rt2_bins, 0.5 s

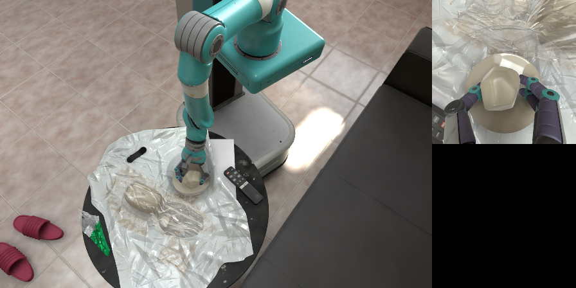R 230 -372 31, 29 -36 -89, -78 -63 0, 45, tips 0 -35 122, 10 27 123, -10 23 123. Camera 614 -564 966, -41 31 -86, 58 81 1

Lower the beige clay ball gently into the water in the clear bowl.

0 128 128 126 127 128 128 183 128 128 128 128 128 128 128 127 128
